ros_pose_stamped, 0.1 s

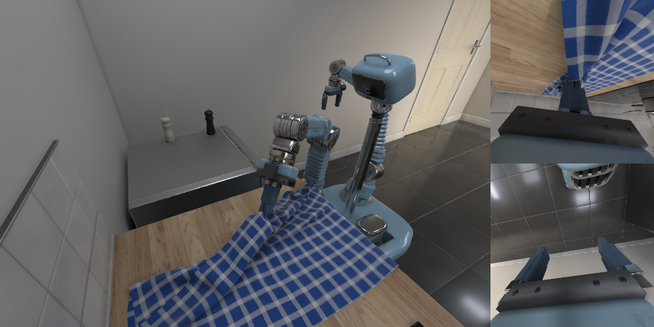R 424 -202 931, 0 0 -100, 0 100 0, 94. L -211 598 986, -36 52 -78, -89 -43 13, 3. Camera -575 806 1405, 77 -33 -55, -41 -91 -4
right_pose: {position: {x: 0.4243, y: -0.2021, z: 0.9311}, orientation: {x: -0.001, y: -1.000, z: 0.000, w: 0.001}}
right_gripper: {position: 0.0940}
left_pose: {position: {x: -0.2113, y: 0.5977, z: 0.9864}, orientation: {x: -0.786, y: 0.520, z: 0.310, w: 0.122}}
left_gripper: {position: 0.0026}

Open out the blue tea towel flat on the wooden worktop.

right_pose: {position: {x: 0.4244, y: -0.2022, z: 0.9309}, orientation: {x: -0.001, y: -1.000, z: 0.000, w: 0.001}}
left_pose: {position: {x: -0.1992, y: 0.5886, z: 1.0330}, orientation: {x: -0.753, y: 0.521, z: 0.375, w: 0.145}}
left_gripper: {position: 0.0055}
